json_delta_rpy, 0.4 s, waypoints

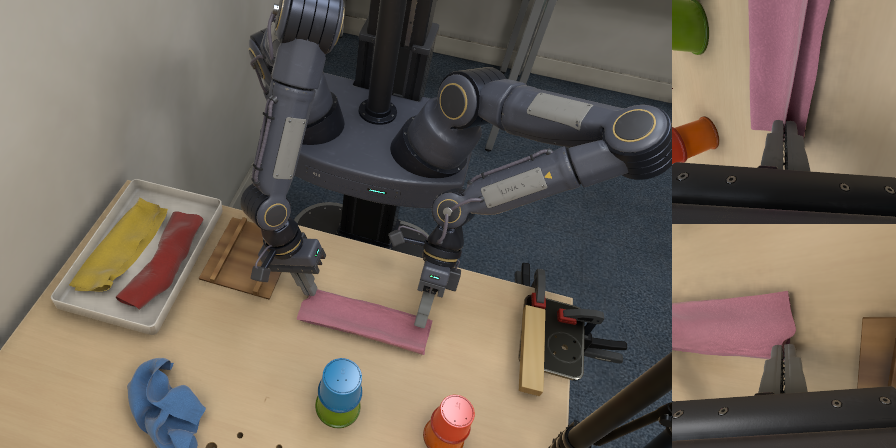R 434 -2 26, 0 38 -93, -1 -93 -38, 2. L 429 221 27, 58 0 -82, -82 0 -58, 2. Base. Camera 1049 193 988, -63 -16 -76, -31 95 6

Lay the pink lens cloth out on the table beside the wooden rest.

{"right": {"position": {"x": 0.2, "y": -0.1, "z": -0.3}, "grip": 0.11}, "left": {"position": {"x": -0.3, "y": 0.0, "z": 0.2}, "grip": 0.12}, "base": {"forward": 0.0, "left": 0.1, "turn_left": 0.0}}
